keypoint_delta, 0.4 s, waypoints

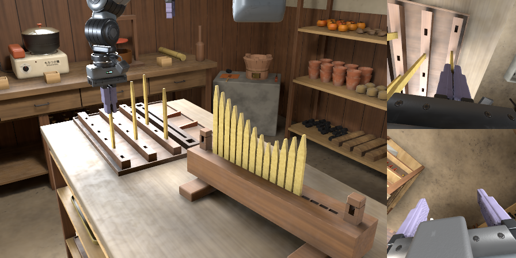R -117 183 1936, 0 100 0, 9 0 100, 94. L -236 338 960, 0 100 0, -86 0 -52, 6. Base. Camera 1376, 0 39 92, 100 1 0

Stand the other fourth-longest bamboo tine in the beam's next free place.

R500500500 L506427494505500504495500498 B500500500
